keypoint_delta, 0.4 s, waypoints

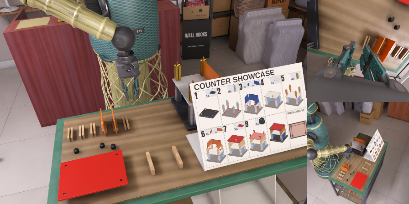R -131 549 886, 0 100 1, -97 0 -23, 24. Camera 1491, -4 56 83, 100 8 0

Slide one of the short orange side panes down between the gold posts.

R411549482499501498499501498
